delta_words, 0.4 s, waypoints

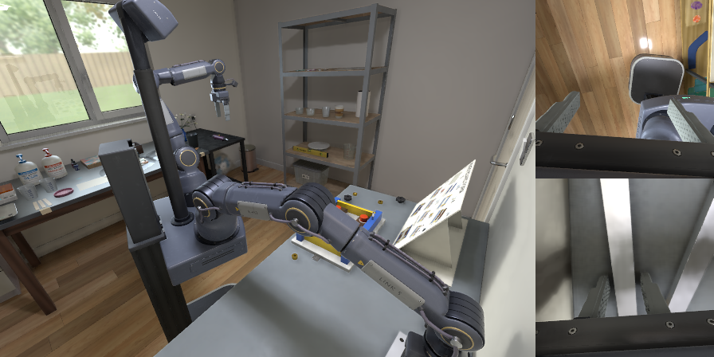R 297 640 260, 0 100 0, -87 0 50, 38. L -240 239 1216, 0 100 0, 52 0 -86, 110. Base. Camera 653, -3 44 90, 100 6 0

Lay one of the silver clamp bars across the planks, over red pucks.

R down 1 tipaway 0 close 38 L right 0 tipaway 0 B500500500
